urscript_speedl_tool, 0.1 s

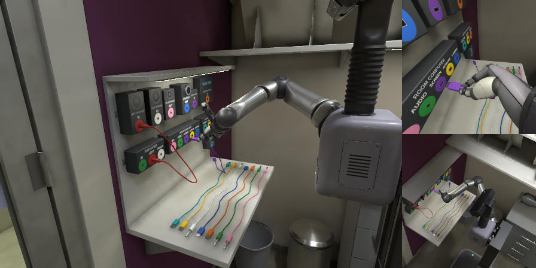R -12 311 933, -76 59 27, 48 24 84, 0, tips 12 31 105, 14 45 106, 6 38 54, -8 36 48. Base. Camera 534, -1 30 96, 100 4 0

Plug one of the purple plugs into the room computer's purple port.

speedl(in_tool([0.015, 0.004, 0.031, 0.00, 0.00, 0.00]), a=5)
rq_move(255)
set_thumb([0.000, 0.000, 0.000])
set_index([0.000, 0.000, 0.000])
set_middle([0.000, 0.000, 0.000])
set_ring([0.000, 0.000, 0.000])
set_base([0.000, 0.000, 0.00])
